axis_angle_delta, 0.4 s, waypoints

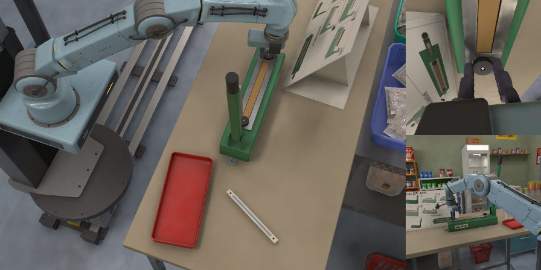R 673 310 89, 0 0 -100, -97 -23 0, 27. Base. Camera 823 -599 1329, -18 42 -89, 94 34 -3

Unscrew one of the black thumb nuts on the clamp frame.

position: -0.7 0.8 0.1; rotation: 0.00 0.00 1.00 50.2; gripper: 2.1
base: 0.0 0.1 0.0
